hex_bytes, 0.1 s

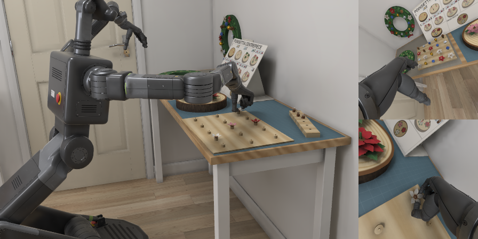R 240 483 1586, 0 100 0, 70 0 71, 15, tips 17 26 106, 17 68 107, 6 44 71, -10 40 63, -21 39 57. L -243 237 2045, 0 100 0, -85 0 -52, 96, tips 15 12 123, 21 -106 124, 4 -106 125, -13 -107 122, -28 -104 102. Base. Camera 501, -2 30 95, 100 5 0

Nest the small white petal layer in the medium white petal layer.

8018007DA800800800DDE80080080080080080080080080080080080080080D7FB800800800800800800000800800800800800800800800800800800800800800800800800800
